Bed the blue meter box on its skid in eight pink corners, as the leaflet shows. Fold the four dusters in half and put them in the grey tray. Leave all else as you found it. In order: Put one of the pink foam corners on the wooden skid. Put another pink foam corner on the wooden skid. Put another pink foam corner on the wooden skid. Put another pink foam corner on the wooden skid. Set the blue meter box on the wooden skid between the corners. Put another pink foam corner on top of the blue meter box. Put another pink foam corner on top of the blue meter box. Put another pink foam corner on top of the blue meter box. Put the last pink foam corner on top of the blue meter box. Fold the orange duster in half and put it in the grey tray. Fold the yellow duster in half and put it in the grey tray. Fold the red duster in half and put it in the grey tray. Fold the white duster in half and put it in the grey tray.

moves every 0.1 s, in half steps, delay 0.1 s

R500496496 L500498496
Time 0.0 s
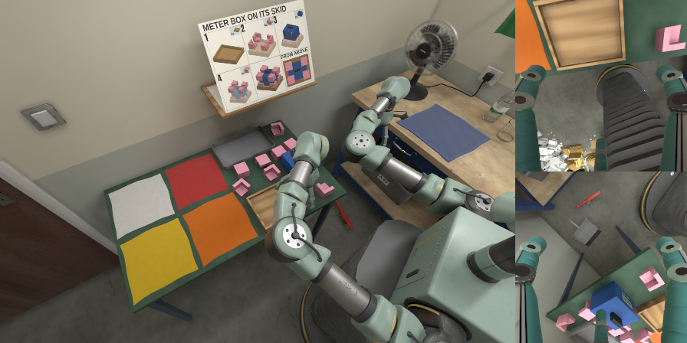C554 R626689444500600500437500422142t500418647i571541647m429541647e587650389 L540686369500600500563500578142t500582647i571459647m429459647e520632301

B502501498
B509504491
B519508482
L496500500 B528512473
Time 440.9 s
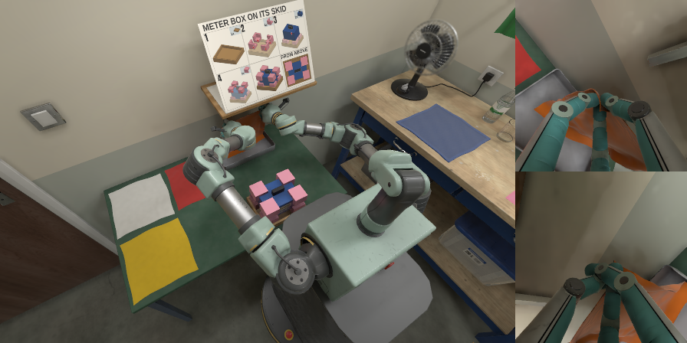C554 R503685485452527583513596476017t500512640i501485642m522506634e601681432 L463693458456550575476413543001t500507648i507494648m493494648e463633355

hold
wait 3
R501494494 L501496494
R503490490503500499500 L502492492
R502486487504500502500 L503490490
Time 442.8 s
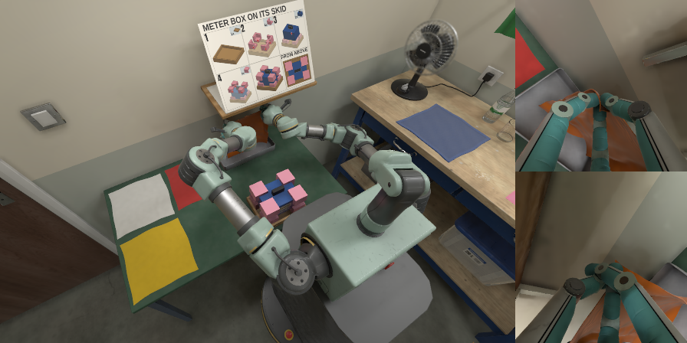C554 R504680479452522585511597481017t500512640i501485642m522506634e601682431 L464690453457550575475413543001t500507648i507494648m493494648e461629351

R505494485 L503492488e504492500
R505492485 L504494487e503494499
R507492486 L504494487e498500499
R506494483 L503494486
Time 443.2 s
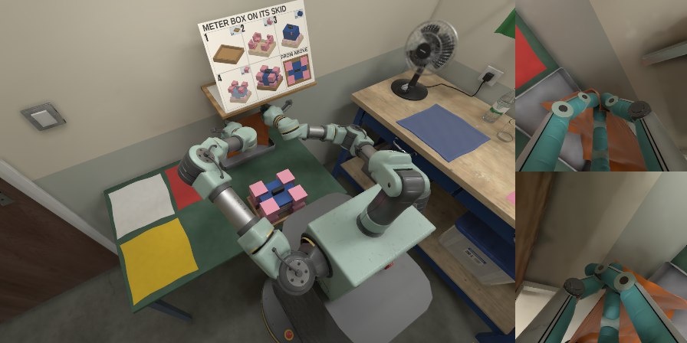C554 R505680477452522585511598482017t500512640i501485642m522506634e602683431 L465689451457550575475413543001t500507648i507494648m493494648e461627351

R507496486 L503492488
R507498486 L503494488
R507496486 L503494488
R505496485 L503494488
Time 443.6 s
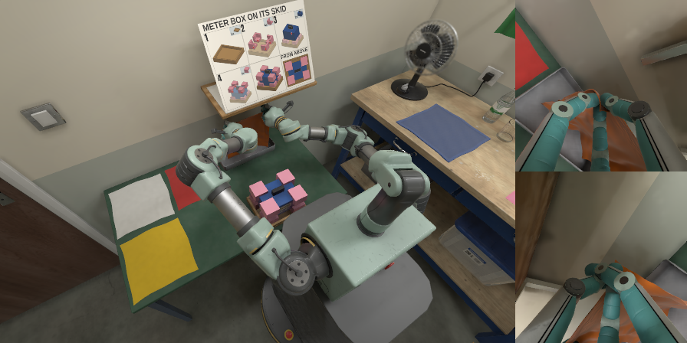C554 R506680475452522585511598481017t500512640i501485642m522506634e602684431 L466688449457550575475413543001t500507648i507494648m493494648e461626350

R507496486 L504494487
R506496483 L504496487
R508496484 L504498487
R507496486498500499500 L503496488
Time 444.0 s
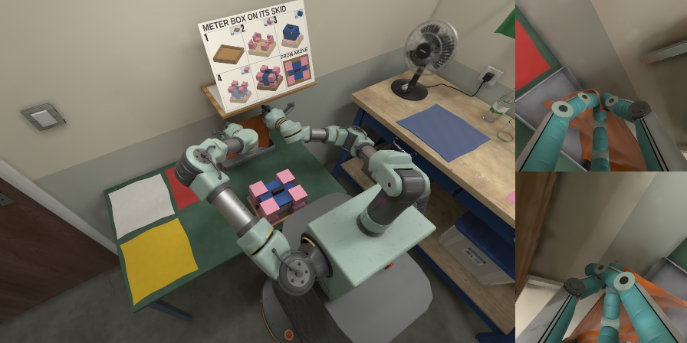C554 R507679472452522585512598482017t500512640i501485642m522506634e603684431 L466688447457550575475413543001t500507648i507494648m493494648e460626349

R507496486 L503496488
R507496486 L504496487
R505496485 L504496487
R505496485 L504496487
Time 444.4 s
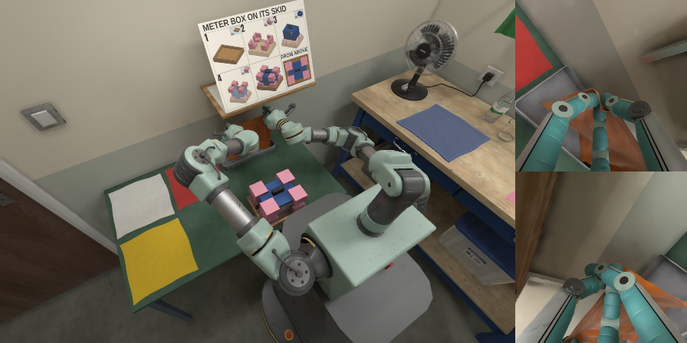C554 R508679470452523585512597481017t500512640i501485642m522506634e603685431 L467688445457550575475413543001t500507648i507494648m493494648e460625348

R505496485 L503496488
R507496486 L503496488
R507496486 L503496488
R507496486498500499500 L504496487
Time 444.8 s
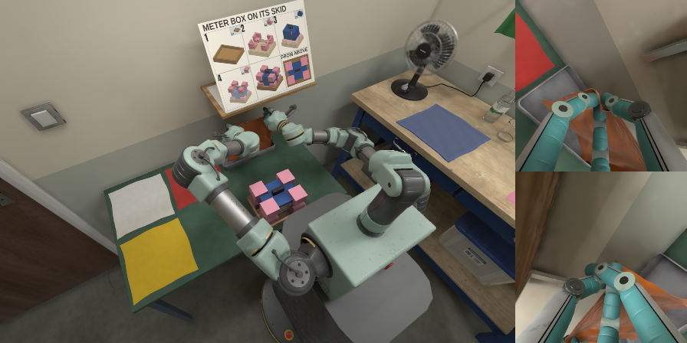C554 R509679468452523585512597481017t500512640i501485642m522506634e603686431 L467688444457550575475413543001t500507648i507494648m493494648e459624347

R507496486 L504496487
R507496486 L504496487
R506496483 L503496488
R506496483 L503496488
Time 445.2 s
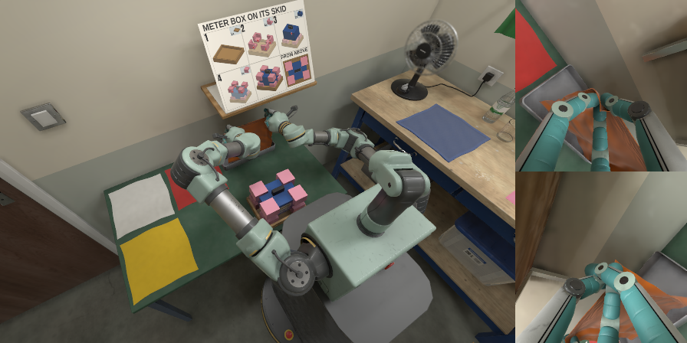C554 R510679465452524585512597480017t500512640i501485642m522506634e603687430 L468687442457550575475413543001t500507648i507494648m493494648e459624346

R507496486 L503496488
R507496486 L504496487
R507496486 L504496487
R507496486 L504496487
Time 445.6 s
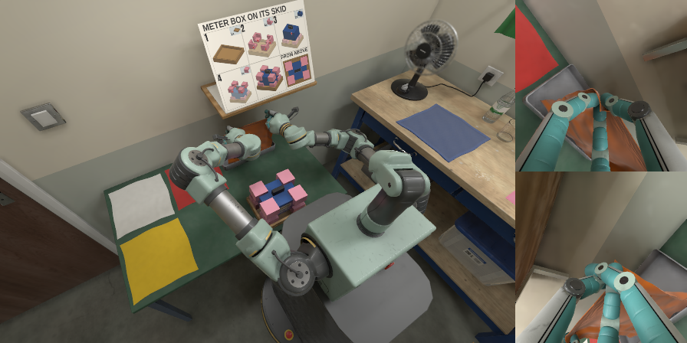C554 R511679463452524585512597480017t500512640i501485642m522506634e603688430 L469687440457550575475413543001t500507648i507494648m493494648e458623345

R507496486 L505496489
R507496486498500499500 L505496489
R504496487 L503496490
hold
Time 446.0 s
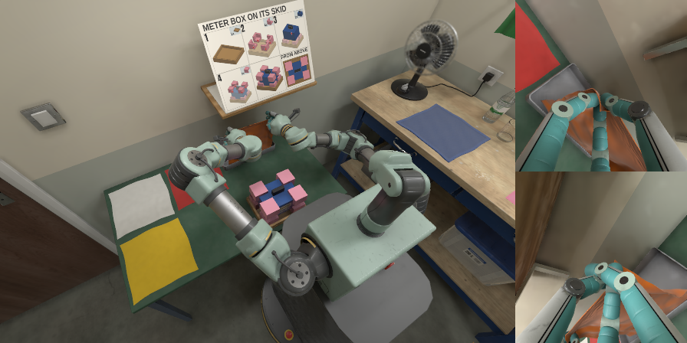C554 R512679461452524584512597479017t500512640i501485642m522506634e603688430 L469687438457550575475413543001t500507648i507494648m493494648e458623344

hold
hold
hold
hold
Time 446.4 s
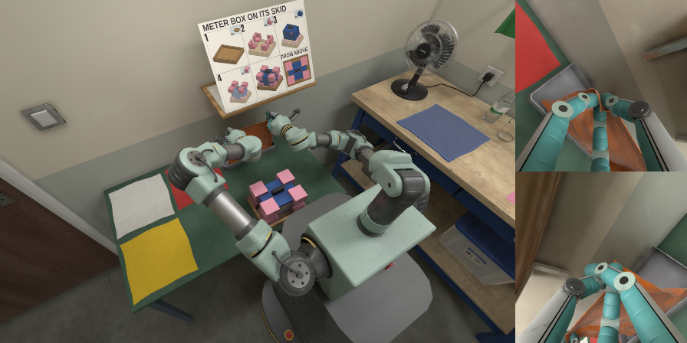C554 R512679461452525584512597479017t500512640i501485642m522506634e603688430 L469687438457550575475413543001t500507648i507494648m493494648e458623344

hold
hold
hold
hold
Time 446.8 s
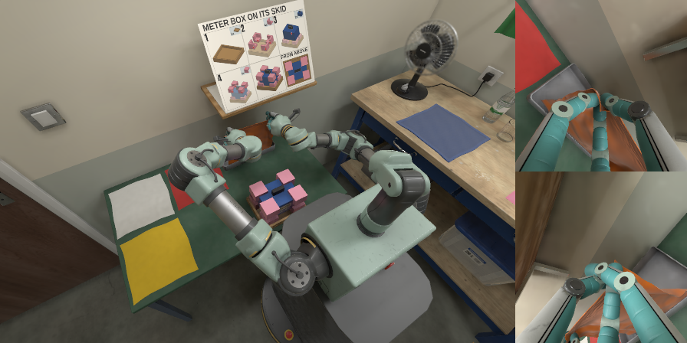C554 R512679461452524584512597479017t500512640i501485642m522506634e603688430 L469687438457550575475413543001t500507648i507494648m493494648e458623344

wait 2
R503500499 L501500498498498499500
R502502501498500499500 L501504498e505502507
R501506503 L502506501e505504509
R500508504496500498500 L499508502e503508508
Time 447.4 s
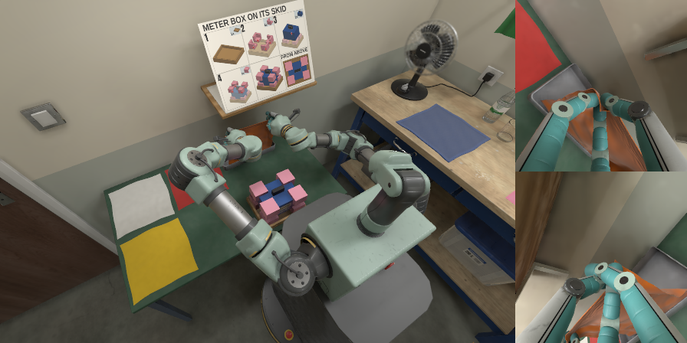C554 R512679461452525584513597478017t500512640i501485642m522506634e603689430 L469688438457551575474414544001t500507648i507494648m493494648e459622345

R498508504496500498500 L498508504
R498510504495500497500 L498510504498500499500
R498508504 L498508504
R498508504496498498500 L498508504
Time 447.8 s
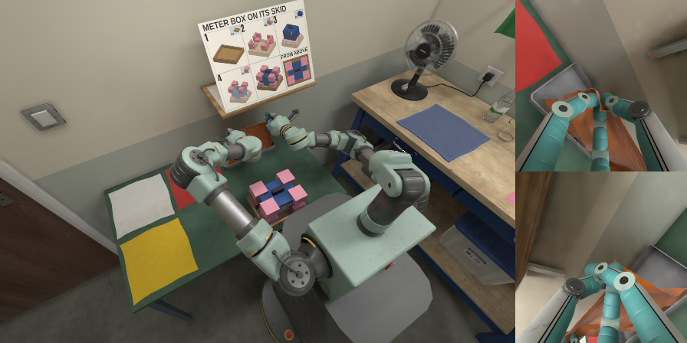C554 R511682462453528584514596476017t500512640i501485642m522506634e603689430 L469690439457551574474414544001t500507648i507494648m493494648e459624346

R500508504496498498500 L498510504
R499508506496500498500 L498510504498500499500
R499508506496500498500 L496508503
R497508505496500498500 L496506503
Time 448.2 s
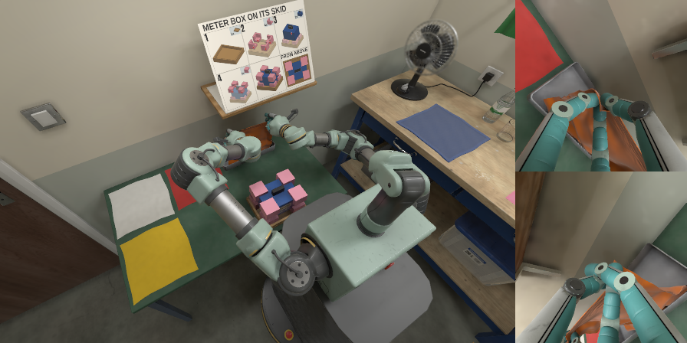C554 R511684464453530583515595474017t500512640i501485642m522506634e603689430 L468692440457552574474415545001t500507648i507494648m493494648e459625347

R497506505496500498500 L496508503
R497506505496500498500 L497508505
R497506505 L497506505498500499500
R497506505497500496500 L495506506
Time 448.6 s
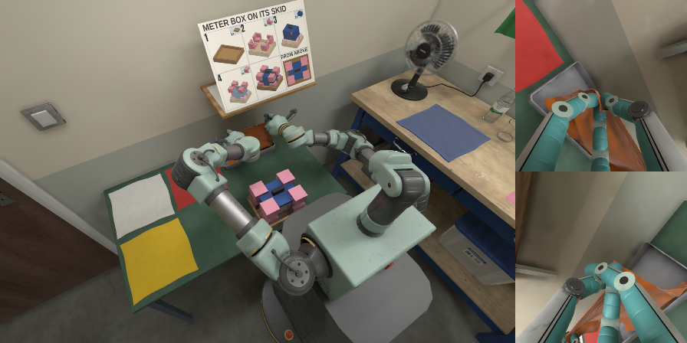C554 R510686465453533582516595472017t500512640i501485642m522506634e603688430 L468694441457552574473415545001t500507648i507494648m493494648e459627347

R497506505 L496506505
R495506506496500498500 L496508505
R495506506 L496506505
R496504507498500499500 L496506507
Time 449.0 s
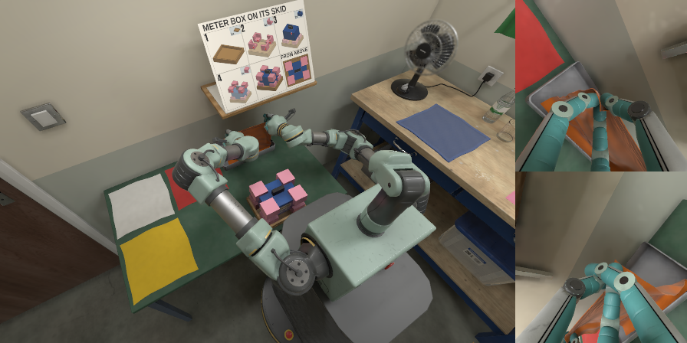C554 R509687466454535582517594470017t500512640i501485642m522506634e602688430 L467695443458553573473415546001t500507648i507494648m493494648e458629348

R497506505498500499500i470498476 L496506507498500499500
R497506505496500498500 L497506505
R497506505 L496506505
R496504507496498498500 L496506505
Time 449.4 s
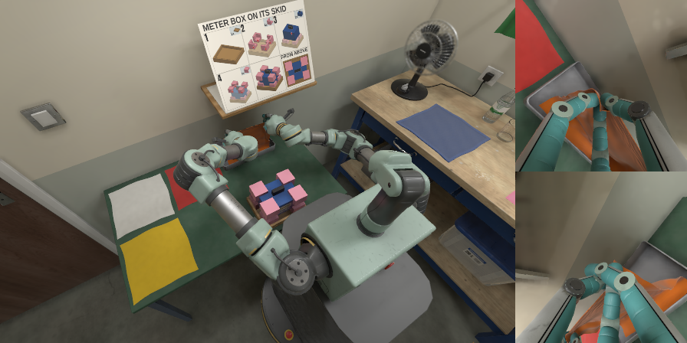C554 R508689468454536581518593468017t500512640i501485642m522506634e602688430 L466697444458554573473416547001t500507648i507494648m493494648e458630349

R496506507 L495506506
R496506507496500498500 L496506507
R497506505 L496506507498500499500
R497504505497500496500 L497506505
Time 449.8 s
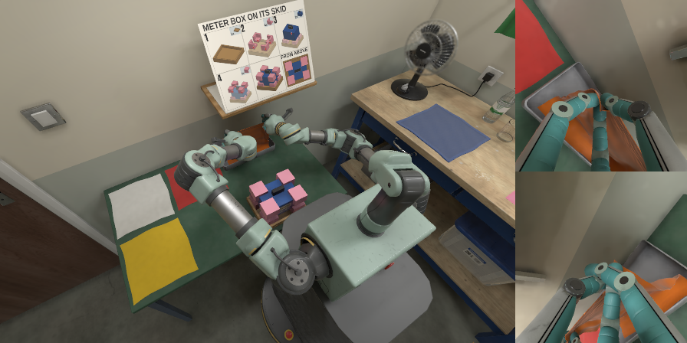C554 R507691470454538580519592467017t500512640i501485642m522506634e601687430 L465699446458554573473416547001t500507648i507494648m493494648e459632350

R497504505 L496506505
R496506507 L496506505
R496506507498500499500 L495506506e506508510
R498506508496500498500 L496506507498500499500
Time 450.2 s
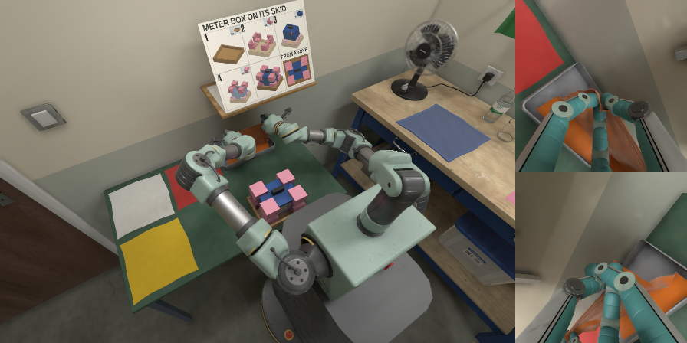C554 R506692471454540580520592466017t500512640i501485642m522506634e600687430 L464700447458555572472416547001t500507648i507494648m493494648e459633351

R497506505 L496506507
R496506507496500498500 L496504505
R496506507 L496506505
R496506507498500499500 L496506505
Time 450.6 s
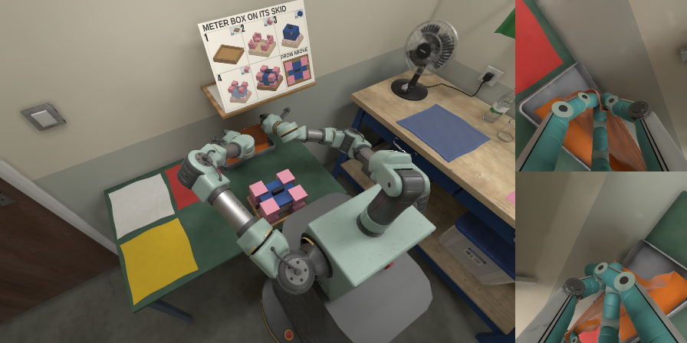C554 R505694473455542579521591464017t500512640i501485642m522506634e600687430 L463702449458556572472417548001t500507648i507494648m493494648e460634352

R497506505498500499500 L495506506498500499500
R497506505496500498500 L496506507
R497504505 L496506507
R496504507 L497506505
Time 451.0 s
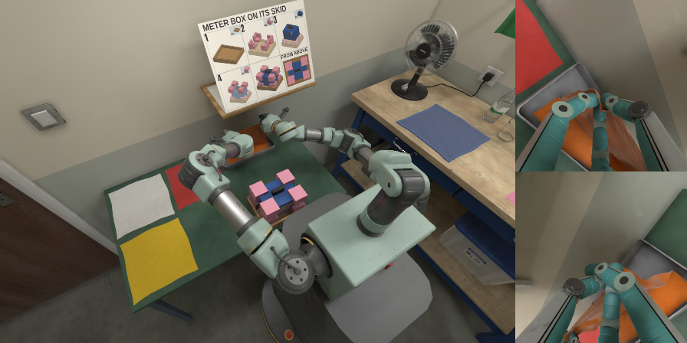C554 R504696474455544578522590462017t500512640i501485642m522506634e599686430 L462703450459557571471418549001t500507648i507494648m493494648e460636353

R496506507498500499500 L496506505498500499500
R496506507496500498500 L496506505
R497506505 L495506506
R496506507496500498500 L496506507
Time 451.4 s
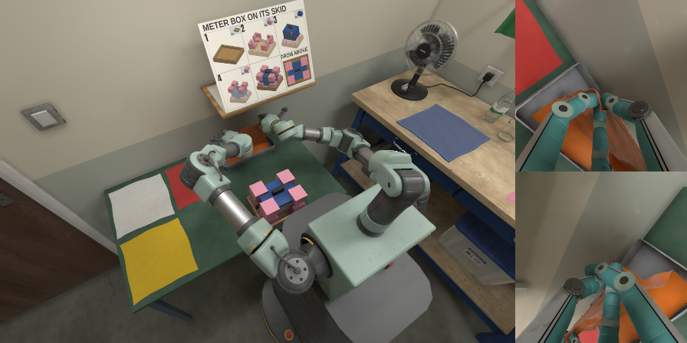C554 R503697476456545577522589461017t500512640i501485642m522506634e598686430 L461705452459557571471418550001t500507648i507494648m493494648e460637353

R496506507 L496506507498500499500
R496504507 L496504507
R497504505499500497500 L496504505
R497504505497500496500 L496506505
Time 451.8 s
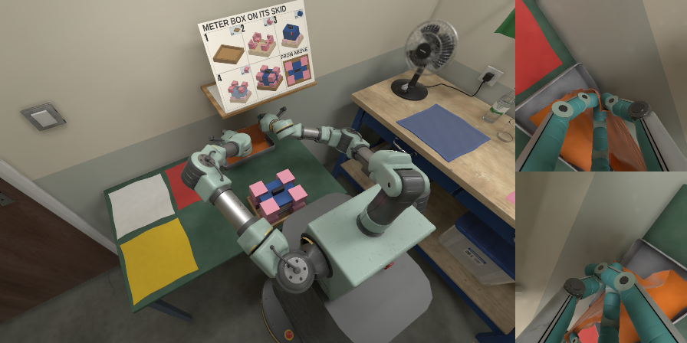C554 R502699478456547577523588459017t500512640i501485642m522506634e597686429 L461707454459558570471419551001t500507648i507494648m493494648e461639354

R496506507 L496506505
R496506507496500498500 L495506506498500499500
R496506507 L495506506
R496504507 L495506506
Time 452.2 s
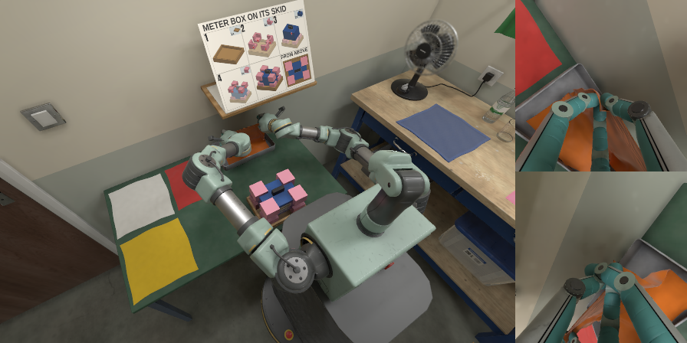C554 R502701479457549576524587458017t500512640i501485642m522506634e596685429 L460708455460559570470419551001t500507648i507494648m493494648e461640355

R497506505498498499500 L497506505
R497506505496498498500 L496506505498500499500
R497506505496500498500 L496506505
R496504507 L496506505
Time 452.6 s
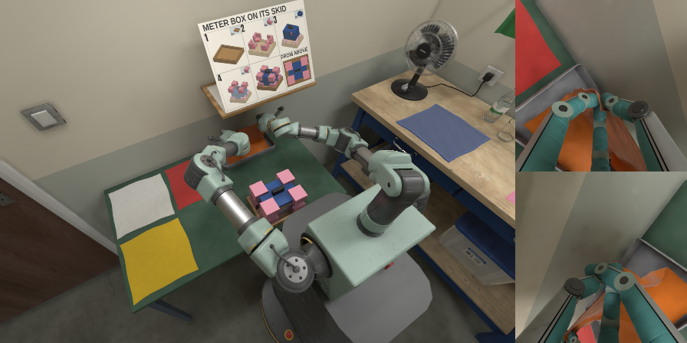C554 R501703481457550575525586456017t500512640i501485642m522506634e595685429 L459710456460560569470420552001t500507648i507494648m493494648e461642356

R496506507498500499500 L497506505
R496506507498500499500 L496506507
R496506507496500498500 L496506507498500499500
R496506507 L495506506
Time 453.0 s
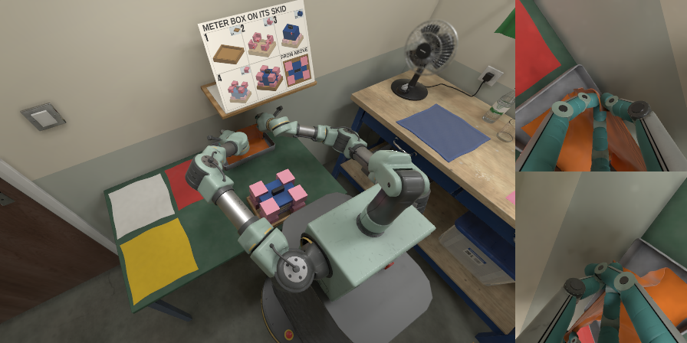C554 R500704482457552574526586455017t500512640i501485642m522506634e594685429 L458712458460560569470420552001t500507648i507494648m493494648e462644357

R497504505496500498500 L496506505
R497506505 L496506505
R497504505496500498500 L496506505498500499500
R496506507 L497506505
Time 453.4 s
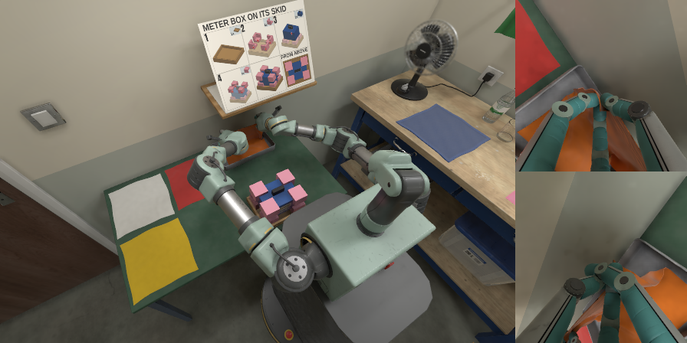C554 R499706484458554573526584453017t500512640i501485642m522506634e592684429 L457713460460561569470421553001t500507648i507494648m493494648e463646358

R496504507 L496504507
R496506507498500499500 L497504505
R497504505496500498500 L496504505498500499500
R497506505 L496506505
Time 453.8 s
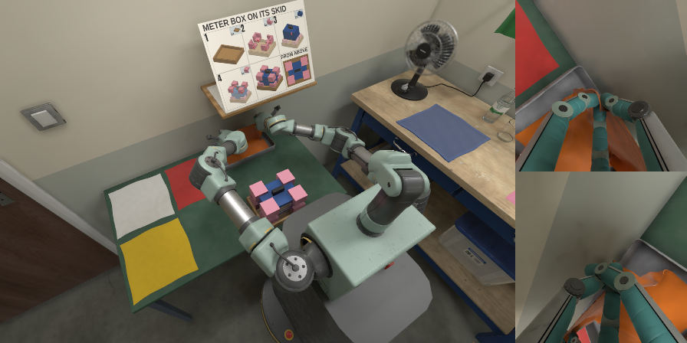C554 R498707486458555572527584452017t500512640i501485642m522506634e591684428 L456715461461562568469421553001t500507648i507494648m493494648e464647359

R497504505 L497506505
R496506507499498497500 L497508505
R496506507 L496506505
R496506507496500498500 L495506506498500499500
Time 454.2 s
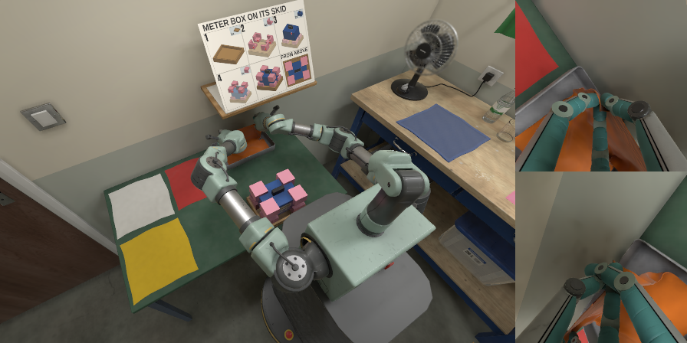C554 R497709487459557572528582451017t500512640i501485642m522506634e589683428 L456716463461563568469422554001t500507648i507494648m493494648e465649360

R497506505 L495504506e514508511
R497504505496500498500 L496506505
R499504506 L496504505
R496506507496500498500 L497506505498498499500
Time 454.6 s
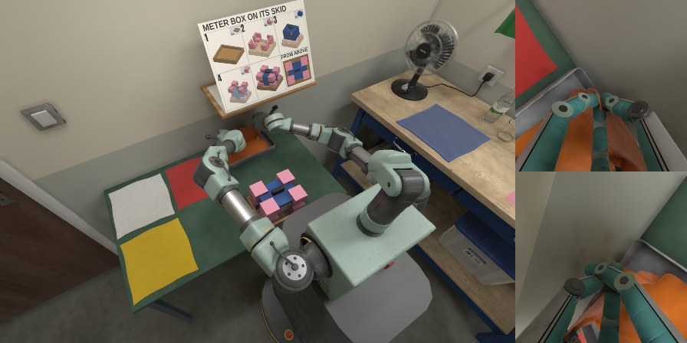C554 R496711489460558570529581449017t500512640i501485642m522506634e587682428 L454718464462563567469423555001t500507648i507494648m493494648e466650361

R496506507 L496506505
R496506507496500498500 L496506505
R497504505 L496506505
R497504505 L497506505498500499500
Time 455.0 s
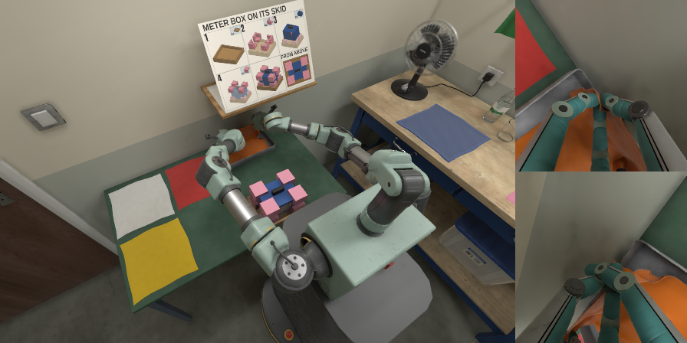C554 R495713491460560569530580448017t500512640i500485642m522506634e585682427 L453720466461564566468423555001t500507648i507494648m493494648e468652363

R497504505498500499500 L497506505
R500504504 L498504504
hold
hold
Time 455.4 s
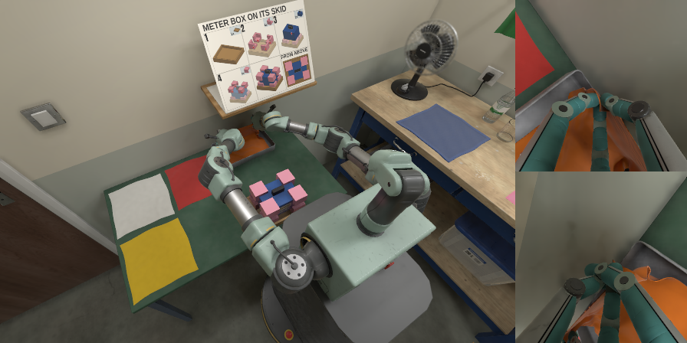C554 R494714492461561569530579447017t500512640i500485642m522506634e584681427 L453721467462565566467424556001t500507648i507494648m493494648e469653364

R502496496
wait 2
R504496495498500499500 L502498492
R506498492 L503498488498500499500
R509498487496500498500 L506498487
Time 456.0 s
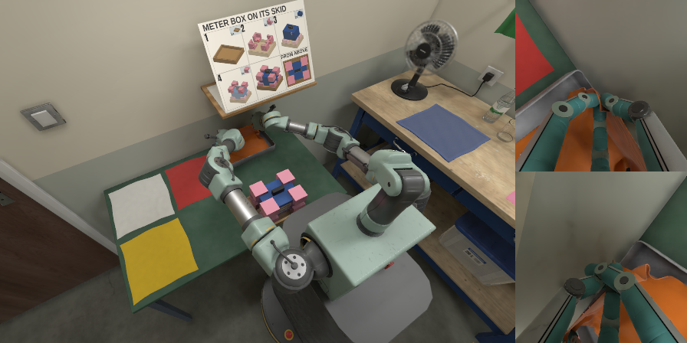C554 R494714492461562568530579446017t500512640i500485642m522506634e584681427 L453721467462565566467424556001t500507648i507494648m493494648e468653363

R511500486 L507498486496500498500
R511498486496500498500 L507498486
R511500487 L507498486
R511500487497500496500 L507498486498500499500
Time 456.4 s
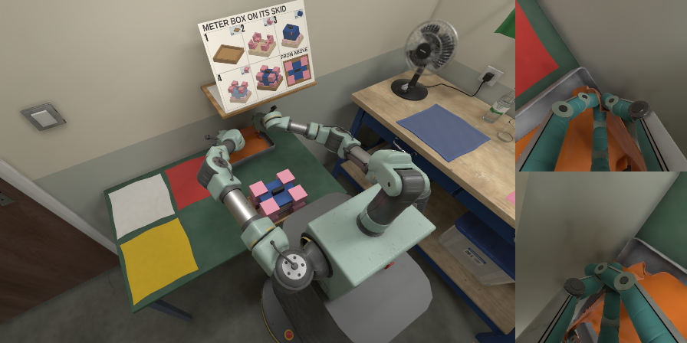C554 R496714490461563567531577445017t500512640i500485642m522506634e586682427 L454721465462566565467425557001t500507648i507494648m493494648e467652363

R511500487497500496500 L507498486496500498500
R511500487 L504498487
R511498487496498498500 L507498486496500498500
R509500487496498498500 L505498485
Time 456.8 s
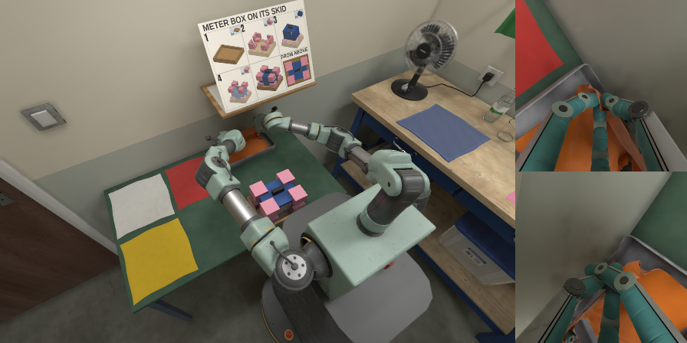C554 R497715488462565566532576444017t500512640i500485642m522506634e587682427 L455722463463568564466427559001t500507648i507494648m493494648e467651362

R511498487496500498500 L504498487498500499500
R509500487496500498500 L504500487498500499500
R511500487496500498500 L506500487496500498500
R511500487 L507498486
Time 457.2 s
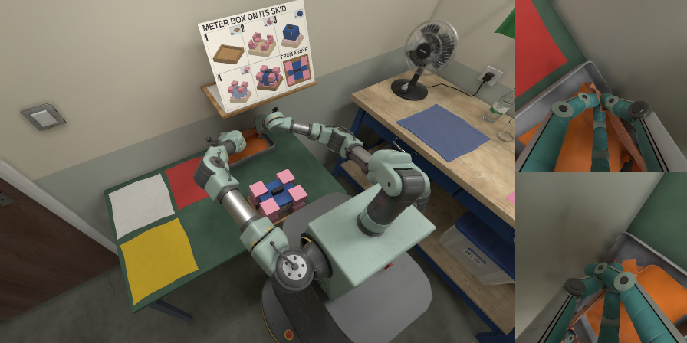C554 R498716486463567564533574442017t500512640i500485642m522506634e588683428 L456722461464569563465428560001t500507648i507494648m493494648e466650361

R511498486496500498500 L507498486496500498500
R511498487496500498500 L507500486
R511500487497500496500 L504500487496500498500
R511502487497500496500 L504502487
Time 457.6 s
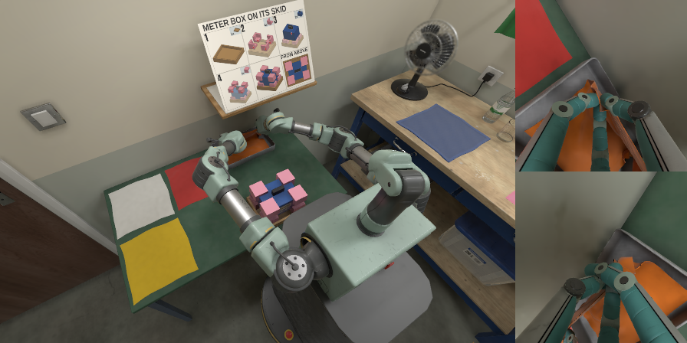C554 R500716484464569563534573440017t500512640i500485642m522506634e589683428 L457722459465571561465429561001t500507648i507494648m493494648e465649360

R511502487496500498500 L504500487496500498500
R512500490496500498500 L504502487496500498500
R510500489496500498500 L504500487496500498500
R511500487496500498500 L504500487496500498500
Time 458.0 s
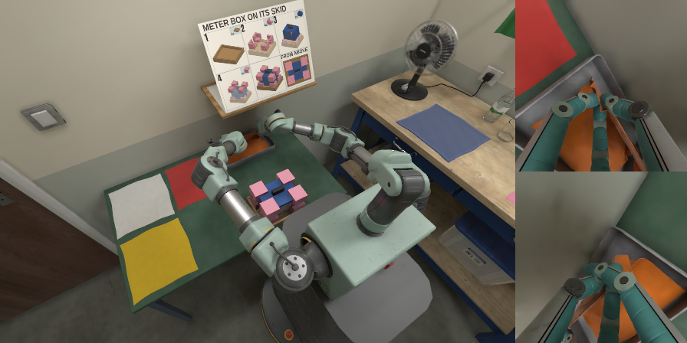C554 R501717482464570562535571439017t500512640i500485642m522506634e591684428 L458723457466572560464431563001t500507648i507494648m493494648e464648360

R511502487496500498500 L503500488
R510502489497500496500 L503502488496500498500
R510502489495498496500 L503502488496498498500
R510504489 L504502487496498498500
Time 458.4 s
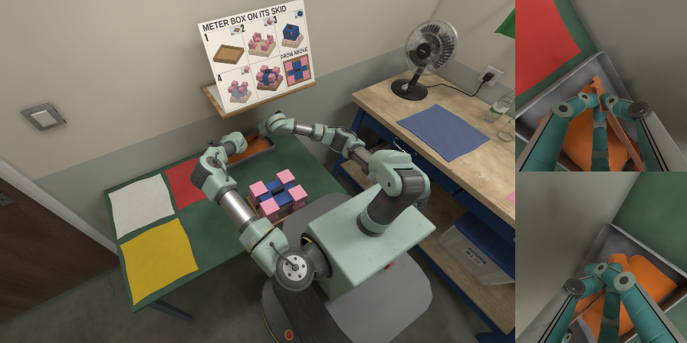C554 R503718480466572560536569437017t500512640i500485642m522506634e591684428 L459723456467574559463433564001t500507648i507494648m493494648e464648359

R512502490495500497500 L504502487496500498500
R512504490 L504504487496500498500
R512504490495500497500 L503504488496500498500
R511506492 L503504488494498499500
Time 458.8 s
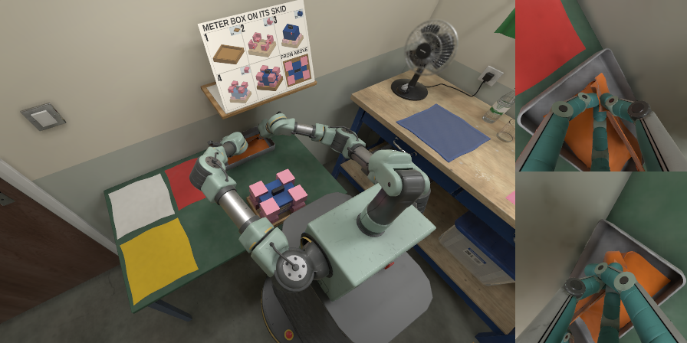C554 R504719478466574558537567435017t500512640i500485642m522506634e592684429 L460724454468576557462435566001t500507648i507494648m493494648e464647359

R511504492495500496500 L503504488
R509506491 L503504488496500498500
R509504491495500497500 L503504488496500498500
R510506489495500497500 L502504487496500498500
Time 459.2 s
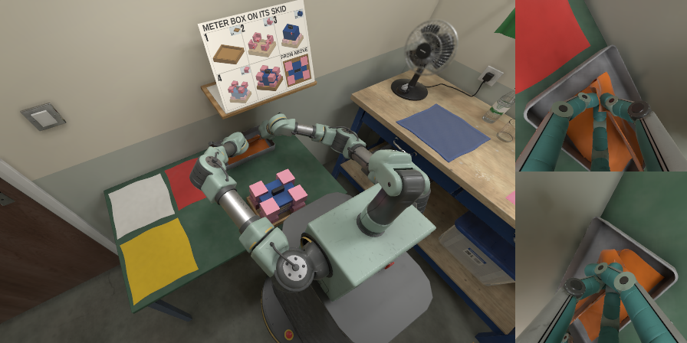C554 R505721476468576556538564434017t500512640i500485642m522506634e593685429 L461725453469577555462437567001t500507648i507494648m493494648e463647359

R511504492 L503504488495500497500
R511506492495500496500 L503504488
R509506491 L503504490495498497500
R509506491495500496500 L501506489
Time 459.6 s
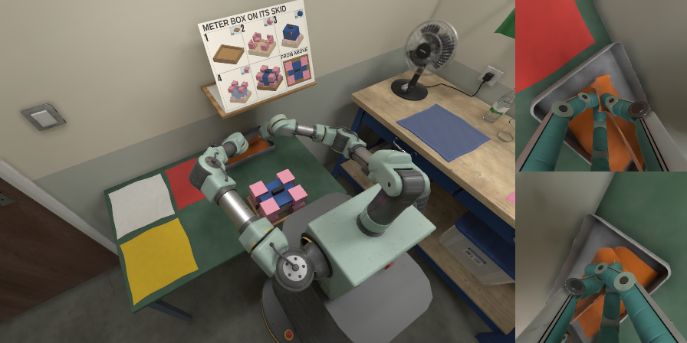C554 R506723475469579554539562432017t500512640i500485642m522506634e593685429 L462726451470579553461439569001t500507648i507494648m493494648e463647359

R509506491495498497500 L501506489496498498500
R511506492495498497500 L502506487496500498500
R510508494495500497500 L502506487495500497500
R501494498500500500500 L499496497500500500500
